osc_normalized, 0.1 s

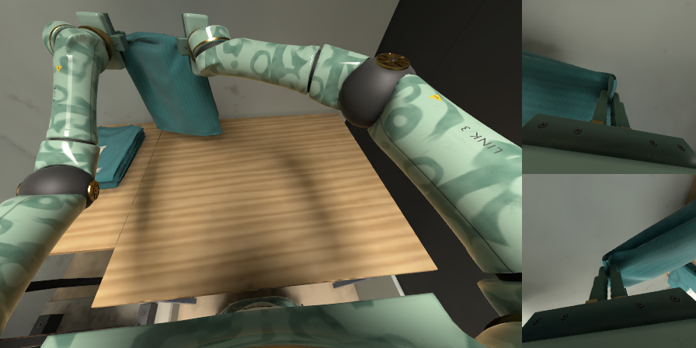R 730 136 417, 90 42 -14, -19 8 -98, 7. L 806 343 412, 99 6 -15, 15 -6 99, 8. Base. Head -5 52. Camera 149 -6 567, 61 -5 -79, -9 -100 0

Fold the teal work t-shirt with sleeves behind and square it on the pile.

[0.000, 0.000, 0.000, 0.000, 0.000, 0.000, 0.88, 0.000, 0.000, 0.038, 0.000, 0.000, 0.000, 0.88, 0.000, 0.000, 0.000, 0.000, 0.000]
